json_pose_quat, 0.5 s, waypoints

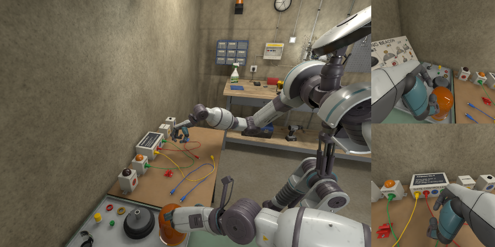R 712 -193 98, 12 49 -86, 86 -49 -16, 12, tips 24 36 133, 26 81 135, 8 55 93. L 601 397 220, 22 -60 -77, -94 -34 0, 11, tips 24 -36 133, 26 -81 135, 8 -54 93. Base. Camera 543 801 803, 10 -87 -49, -99 -11 -1
{"right": {"position": [0.712, -0.193, 0.098], "rotation": [0.193, -0.845, -0.466, -0.180], "gripper": 0.012, "thumb": [0.024, 0.036, 0.133], "index": [0.026, 0.081, 0.135], "middle": [0.008, 0.055, 0.093]}, "left": {"position": [0.601, 0.397, 0.220], "rotation": [0.196, 0.771, -0.538, 0.277], "gripper": 0.011, "thumb": [0.024, -0.036, 0.133], "index": [0.026, -0.081, 0.135], "middle": [0.008, -0.054, 0.093]}, "base": [0.000, 0.000, 0.000]}

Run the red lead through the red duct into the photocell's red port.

{"right": {"position": [0.666, -0.201, 0.075], "rotation": [0.227, -0.663, -0.698, -0.146], "thumb": [0.024, 0.035, 0.133]}, "left": {"rotation": [0.195, 0.772, -0.537, 0.277], "index": [0.025, -0.082, 0.135], "middle": [0.008, -0.055, 0.092]}}
